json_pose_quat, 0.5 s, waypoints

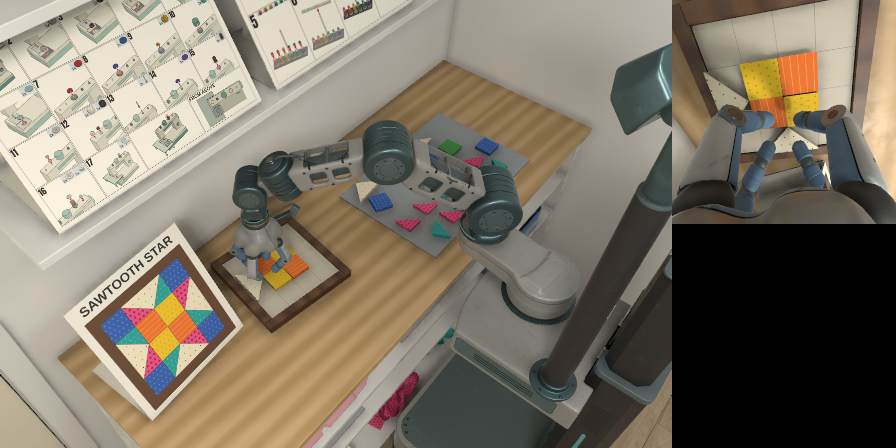R 602 308 66, 1 0 -100, -48 88 0, 41, tips 0 -30 158, 30 0 157, 0 30 158, -30 0 158. Base. Camera -102 852 1229, 43 -49 -76, -76 -65 -1
{"arm": {"position": [0.602, 0.308, 0.066], "rotation": [0.004, -0.247, 0.969, -0.001], "gripper": 0.041, "thumb": [0.000, -0.030, 0.158], "index": [0.030, 0.000, 0.157], "middle": [0.000, 0.030, 0.158], "ring": [-0.030, 0.000, 0.158]}, "base": [0.000, 0.000, 0.000]}

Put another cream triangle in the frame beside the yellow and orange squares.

{"arm": {"position": [0.600, 0.115, 0.068], "rotation": [0.001, 0.051, 0.999, -0.001]}}
